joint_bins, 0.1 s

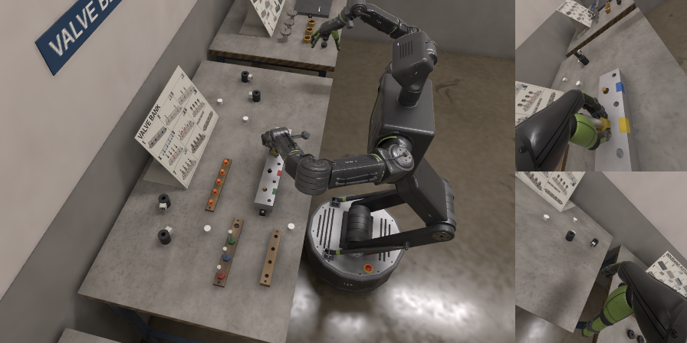R joints 109 105 -78 118 -89 83 -167, 333 -472 219, -1 0 -100, 100 0 -1, 96, tips 15 -12 123, 23 106 124, 6 106 125, -10 40 66, -21 39 60. L joints 114 38 -125 110 103 -29 -4, 449 69 67, 1 1 -100, -40 92 1, 19, tips 15 -27 125, 23 -61 124, 5 -62 125, -10 -43 56, -22 -42 51. Torso joints 350. Base. Camera 282 1034 1212, 15 -59 -80, -97 -24 -1

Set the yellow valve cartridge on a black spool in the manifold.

128 128 128 128 128 128 128 255 128 128 128 128 128 128 128 128 128 128 128 128 128 128 128 115 129 144 117 146 109 86 12 128 128 128 128 128 128 128 128 128 128 128 128 128 128 128 128 128 128 128
